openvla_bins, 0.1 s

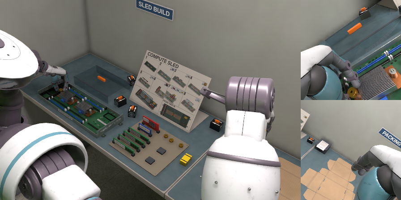R 251 112 857, -2 80 60, 67 -44 60, 119, tips 21 -14 152, 30 130 154, 6 130 155. L -507 -66 1845, -3 80 60, -66 44 -61, 0, tips 5 -46 153, 39 -71 154, 9 -55 87. Base. Camera 1133, 2 -80 -60

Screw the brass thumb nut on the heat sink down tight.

128 128 128 128 128 128 255 128 128 128 128 128 128 128 128 128 128 128 128 128 128 128 16 132 131 128 124 126 128 128 128 128 128 128 128
